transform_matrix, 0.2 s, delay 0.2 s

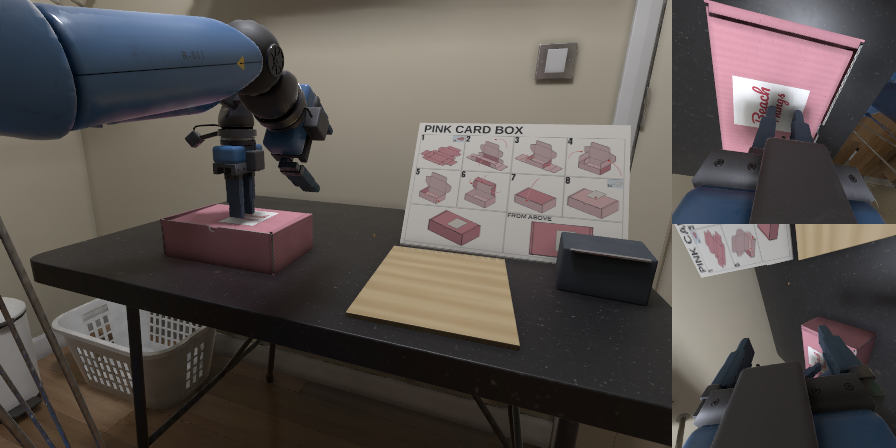R 445 -222 207, 85 2 -53, -53 -1 -85, 94. L 478 -50 97, 2 0 -100, -100 -2 -2, 24. Base. Camera -117 -476 259, 90 35 -26, 36 -93 1
right matrix: 0.020 -0.531 0.847 0.445 -1.000 -0.012 0.016 -0.222 0.001 -0.847 -0.531 0.207; gripper: 0.094
left matrix: 0.019 -1.000 0.017 0.478 -1.000 -0.019 0.003 -0.050 -0.002 -0.017 -1.000 0.097; gripper: 0.024
base: 0.000 0.000 0.000

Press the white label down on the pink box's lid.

right matrix: 0.019 -0.530 0.848 0.445 -1.000 -0.012 0.015 -0.222 0.002 -0.848 -0.530 0.208
left matrix: 0.018 -0.990 0.142 0.471 -1.000 -0.018 0.003 0.010 -0.001 -0.142 -0.990 0.140; gripper: 0.070
